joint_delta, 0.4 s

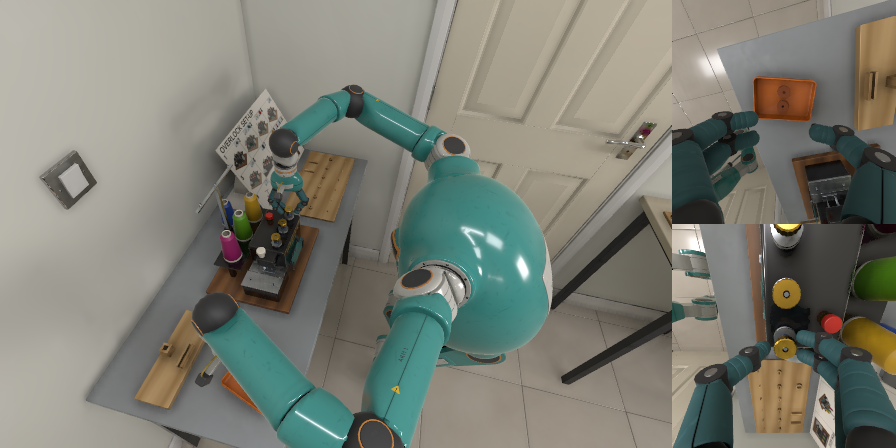R joints 126 46 -77 94 103 -91 69, 499 -22 184, 1 0 -100, 99 13 1, 28, tips 0 -24 146, 12 22 146, -12 22 146. L joints 83 111 -52 112 -73 86 15, 422 433 170, 1 1 -100, 98 -21 1, 50, tips 0 34 131, 12 -33 132, -12 -33 132. Torso joints 368. Base. Camera 179 618 918, 17 -64 -75, -95 -30 4

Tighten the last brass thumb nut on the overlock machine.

R477496534498481475007501t500499499i500500500m500500500 L501500501500500501500499t500500500i500500500m500500499
